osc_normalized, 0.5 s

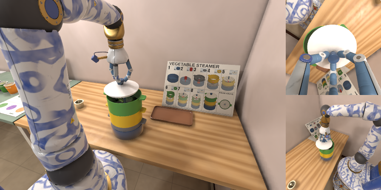R 423 30 284, 8 5 -100, 98 20 9, 25, tips 0 -20 145, 18 10 145, -18 10 145. Base. Camera -88 -261 540, 81 29 -51, 32 -95 -3

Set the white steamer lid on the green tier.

[-0.095, -0.110, -0.070, 0.000, 0.000, 0.000, 0.86, 0.000, 0.000, 0.000, 0.000, 0.000, 0.000, 0.000, 0.000, 0.000, 0.000, 0.000, 0.000]
